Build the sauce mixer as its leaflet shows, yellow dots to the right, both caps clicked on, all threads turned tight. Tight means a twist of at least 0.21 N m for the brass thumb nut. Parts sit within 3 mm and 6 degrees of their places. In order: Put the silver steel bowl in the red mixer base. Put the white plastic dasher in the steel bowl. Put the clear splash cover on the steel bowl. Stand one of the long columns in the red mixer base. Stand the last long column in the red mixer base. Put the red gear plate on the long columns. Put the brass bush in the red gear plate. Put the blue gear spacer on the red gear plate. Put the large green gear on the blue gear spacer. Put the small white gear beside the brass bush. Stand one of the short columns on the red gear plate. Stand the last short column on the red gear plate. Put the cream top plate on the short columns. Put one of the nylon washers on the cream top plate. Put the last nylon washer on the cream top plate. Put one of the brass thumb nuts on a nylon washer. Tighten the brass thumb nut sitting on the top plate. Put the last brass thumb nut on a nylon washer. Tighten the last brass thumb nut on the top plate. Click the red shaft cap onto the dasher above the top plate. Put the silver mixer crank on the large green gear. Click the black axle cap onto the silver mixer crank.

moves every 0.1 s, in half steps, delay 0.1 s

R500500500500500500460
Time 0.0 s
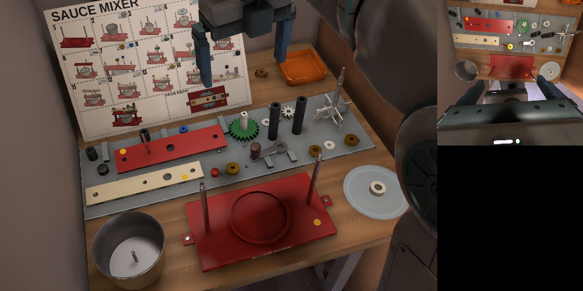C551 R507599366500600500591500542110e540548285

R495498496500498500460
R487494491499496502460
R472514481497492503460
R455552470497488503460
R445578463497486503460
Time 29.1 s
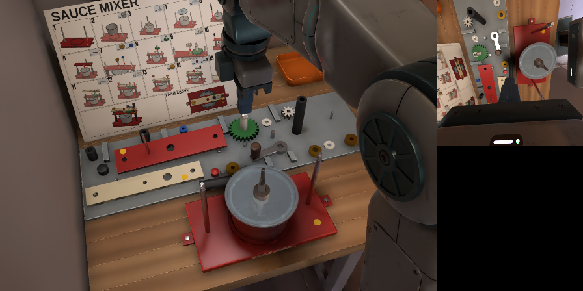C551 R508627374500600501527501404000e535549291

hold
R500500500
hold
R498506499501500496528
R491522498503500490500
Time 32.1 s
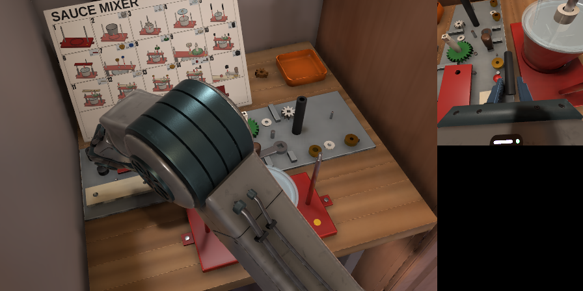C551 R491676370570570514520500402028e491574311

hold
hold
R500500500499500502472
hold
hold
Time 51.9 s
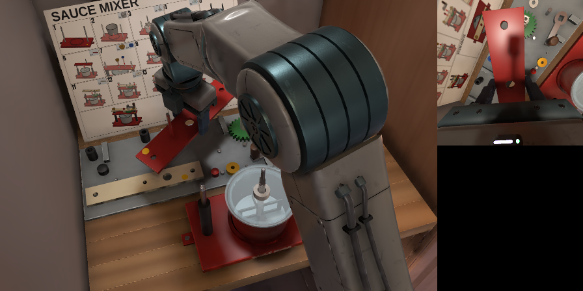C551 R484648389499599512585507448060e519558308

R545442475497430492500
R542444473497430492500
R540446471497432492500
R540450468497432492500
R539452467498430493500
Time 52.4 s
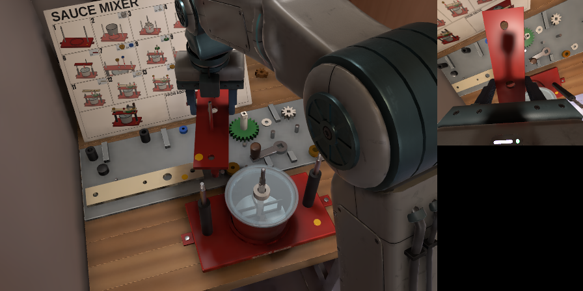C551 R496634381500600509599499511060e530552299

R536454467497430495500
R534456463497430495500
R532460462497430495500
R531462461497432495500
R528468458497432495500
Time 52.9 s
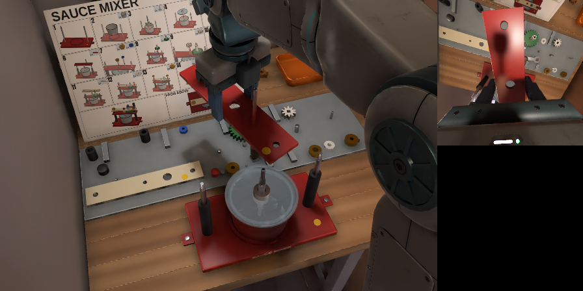C551 R505623371500600506572496570060e538549288

R526472457497430495500
R526476454495430496500
R525484453495430496500
R520496452497430497500
R519510450497432497500
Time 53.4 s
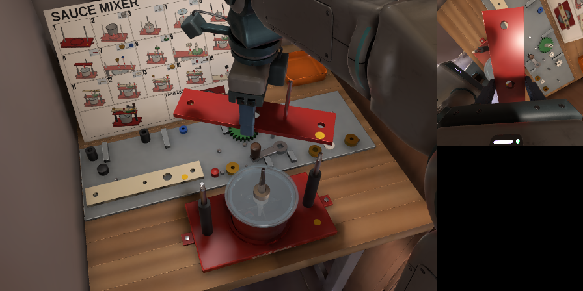C551 R511619359500600503513497599060e543547276

R517538452496438499500
R514562459496446499500
R506564474498466499500
R503550487498486499500
R501528496
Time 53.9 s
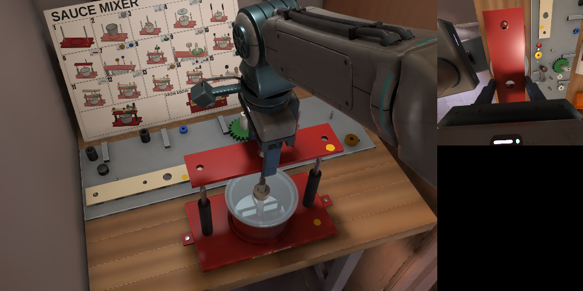C551 R514632350501600500473500596060e545547272

R500508500500500500500
hold
hold
R502512501
R502526501
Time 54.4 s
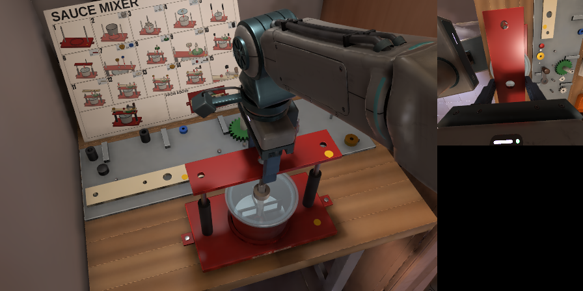C551 R514635350501600500473500596060e545547273

R500528500
R500524500
R500522500
R500524500
R500532500
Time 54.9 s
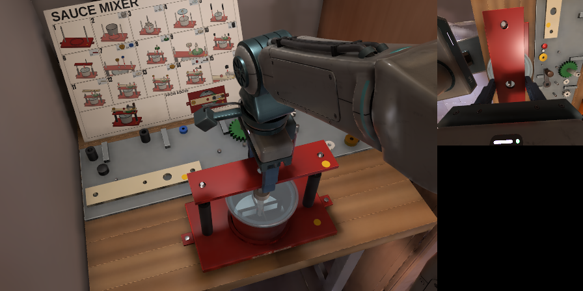C551 R514642350501600500473500596060e544547276

R500538500
R500538500
R500530500
R501522498
R500514500
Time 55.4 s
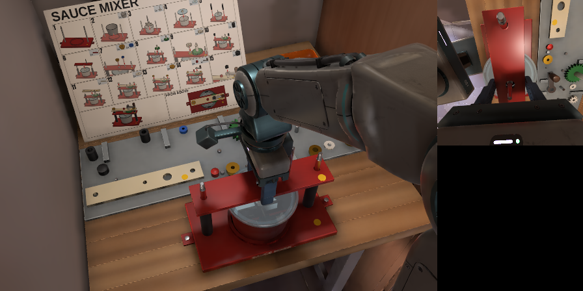C551 R514652350501600500473500596060e542547280

hold
R500500500
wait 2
R500502500502500501510
R500502500502500501508
hold
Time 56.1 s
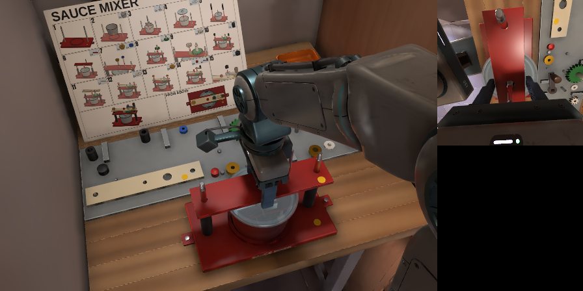C551 R514653350501600501473499596070e542547280

hold
hold
hold
R500474500
R500448500
R502422501
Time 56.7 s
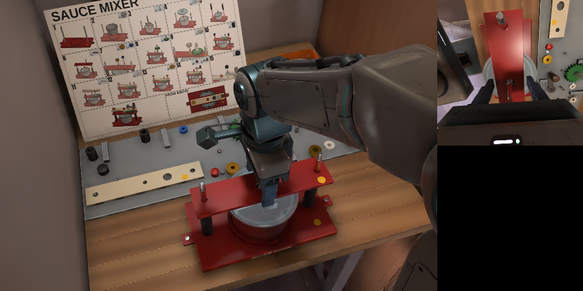C551 R514647350501600501473499596068e543547277

R501410511500502500500
R506428542499514502500
R513458574497528500472
R522498592498536499500
R530528591500538500500
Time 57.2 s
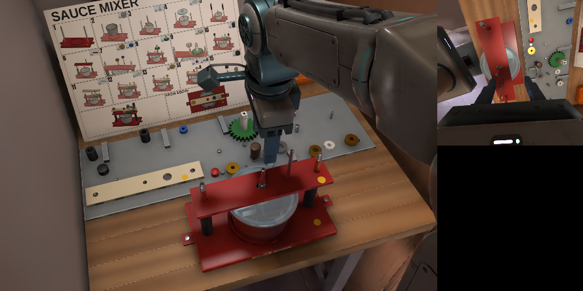C551 R517633363501600500490500600040e541548283

R542546583500540500500
R551556575500538500500
R558564565503536500500
R562566553503534500500
R567568544502534501500
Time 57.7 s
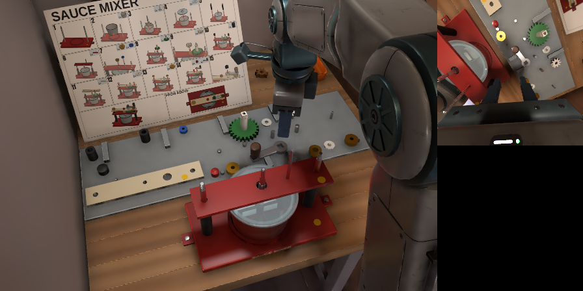C551 R531648382501600500525500597040e537552303

R568572537500532500500
R568576529500528500500
R563574522501524498500
R545562512501516498500
R525546505500508500500
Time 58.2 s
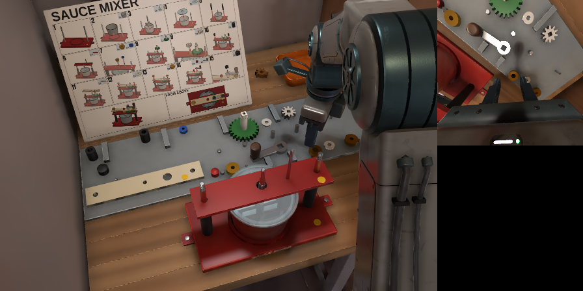C551 R547667389501600500547500588040e538559317

R510526501502504501500
hold
hold
hold
R499518502
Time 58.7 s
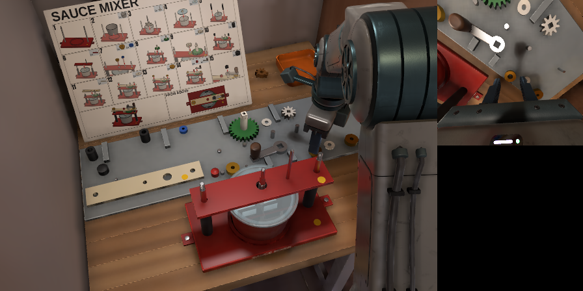C551 R549670389500600500549500587040e539560319

R500536500
R500536500498500499500
R500524500
hold
hold
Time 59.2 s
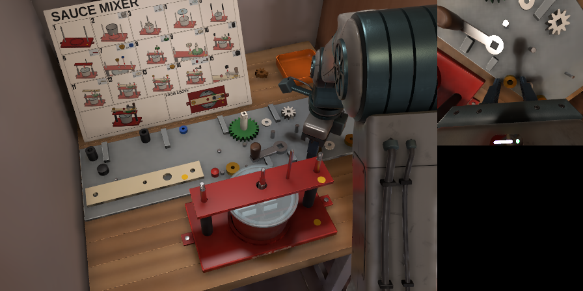C551 R549677389501600500549500587040e538562323

hold
R500500500500500500460
hold
hold
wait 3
R498474499e493490484
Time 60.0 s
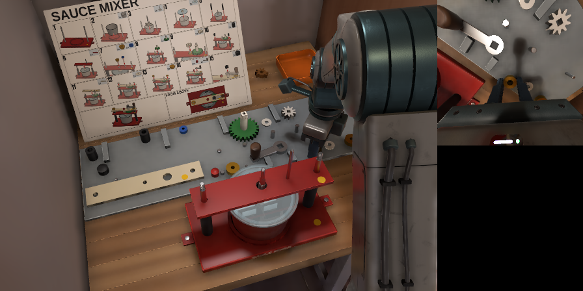C551 R549677389501600500549500587027e538562323

R494444492500502500500
R475424471500506500500
R461418451500510500500
R451418440500510500500
R448420437500512500500
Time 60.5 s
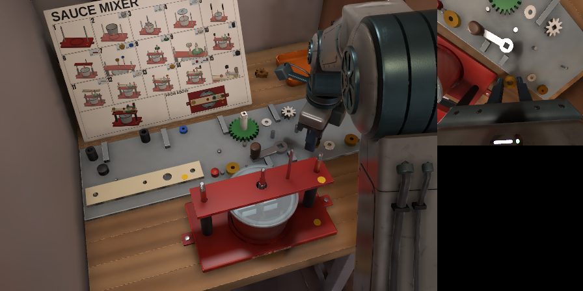C551 R542661382501600501553499585027e537553305

R447422436498512499500
R445424432497512500500
R443426431497512500500
R443428431497514500500
R442430432500514500500
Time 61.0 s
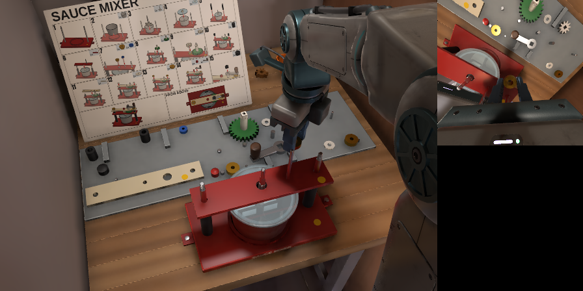C551 R527640364501600500563499578027e542547282

R444436434500512500500
R454452443497510500500
R467470459497508500500
R481486479
R492496494
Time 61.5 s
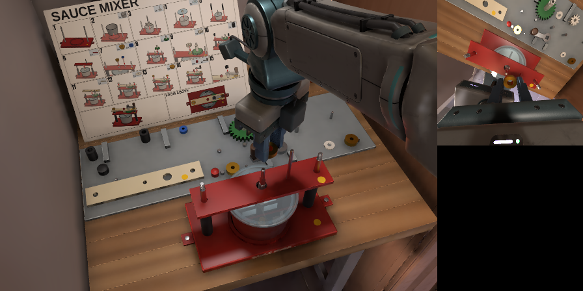C551 R516627350501600500570499572027e547547271

R497500500
hold
R500502500
R500520500
R500542500
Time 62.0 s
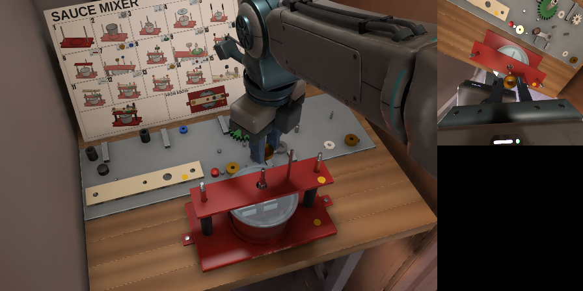C551 R515628350501600500570500572027e547547272

R500550500
R502548501
R502542501
R500538500
R500528500
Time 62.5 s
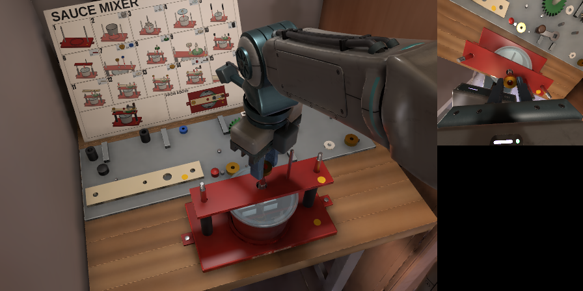C551 R515639350501600499570500572027e545547275

R500522500
R500522500
R500524500
R500516500
R500506500
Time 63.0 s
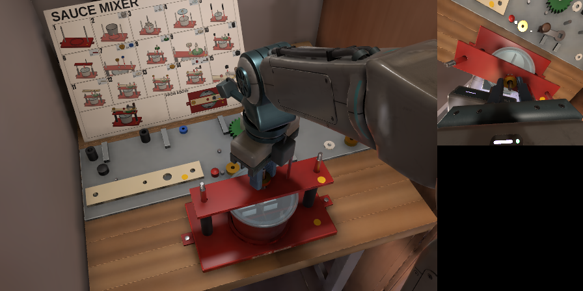C551 R515647350501600499570500572027e543547278

R500502500
hold
R500504500
R500506500
R500512500
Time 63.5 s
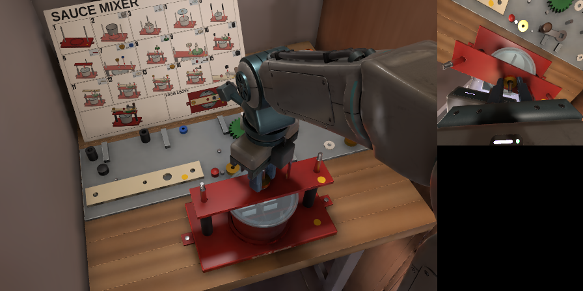C551 R515648350501600499570500572027e543547278

R500514500
R500510500
hold
hold
R500500500
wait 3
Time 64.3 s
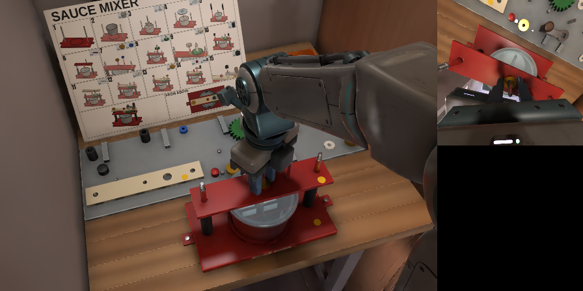C551 R515650350501600499570500572027e542547279

R500500500500500500510
R500500500500500500509
hold
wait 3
R500474500
R499446502
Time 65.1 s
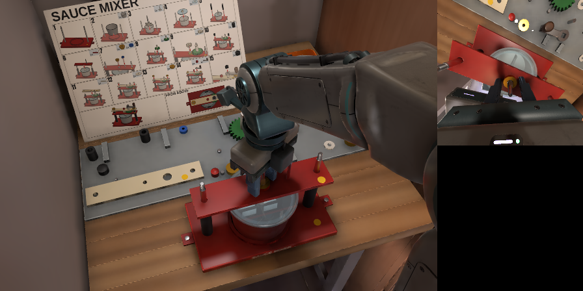C551 R515649350501600499570500572036e543547278

R492428509500502500500
R482430524500504500500
R464470551500506500500
R449518575500510500496
R440546586500510500500
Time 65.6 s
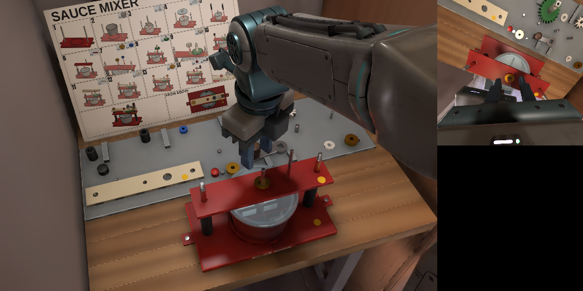C551 R511635355501600500572499570036e542547279

R440550586502510501500
R443552583502510501500
R443554583502512501500
R441556584502512501500
R443556583502510501500
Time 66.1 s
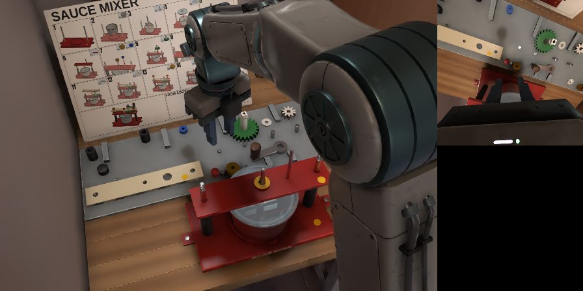C551 R494650381501600500579500561032e523557309

R444558581502510501500
R445560580502510501500
R445562580502510501500
R448560574502510501500
R458552559502508501500
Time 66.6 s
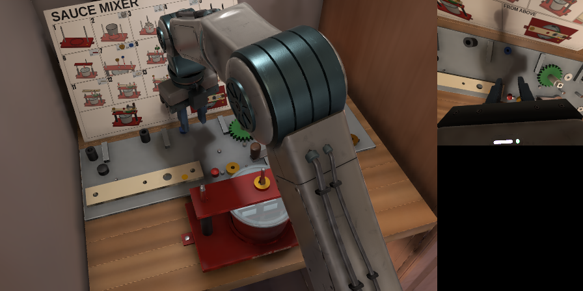C551 R479665402501600499584500554032e510575330

R473540540
R487522521502502501500
hold
hold
hold
